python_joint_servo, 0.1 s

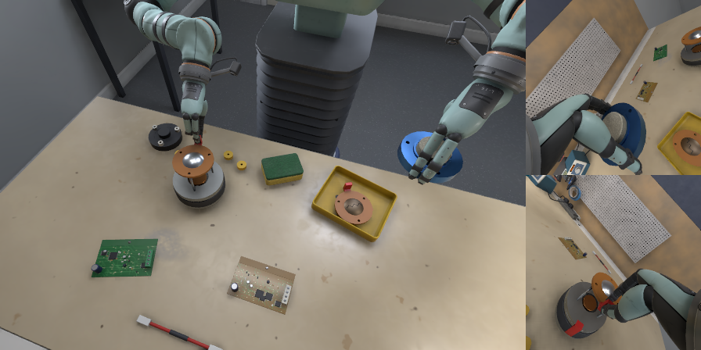R joints 33 48 -40 125 38 -86 81, 487 -161 879, 25 4 -97, 96 15 25, 0, tips 13 31 105, 14 47 106, 5 38 53. L joints 45 61 -16 114 94 -100 55, 514 260 1022, 1 -1 -100, -94 35 -2, 81, tips 13 9 104, 18 -89 104, 3 -87 106. Torso joints 242. Base. Camera 851 103 1353, -54 -17 -82, -32 95 2
right.servo_j([0.573, 0.839, -0.692, 2.181, 0.667, -1.502, 1.408])
right.gripper.move(0.000)
right.move_thumb(0.013, 0.031, 0.105)
right.move_index(0.014, 0.047, 0.106)
right.move_middle(0.005, 0.038, 0.053)
left.servo_j([0.786, 1.072, -0.271, 1.992, 1.642, -1.753, 0.957])
left.gripper.move(0.081)
left.move_thumb(0.013, 0.009, 0.104)
left.move_index(0.018, -0.089, 0.104)
left.move_middle(0.003, -0.087, 0.106)
torso.move(0.242)
base.move(0.000, 0.000, 0.000)

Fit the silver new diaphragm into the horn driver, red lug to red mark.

right.servo_j([0.577, 0.828, -0.695, 2.176, 0.670, -1.525, 1.417])
right.move_thumb(0.014, 0.041, 0.101)
right.move_index(0.015, 0.036, 0.102)
left.servo_j([0.787, 1.072, -0.271, 1.992, 1.643, -1.753, 0.958])
left.gripper.move(0.069)
left.move_thumb(0.013, -0.024, 0.107)
left.move_index(0.017, -0.067, 0.108)
left.move_middle(0.004, -0.074, 0.106)
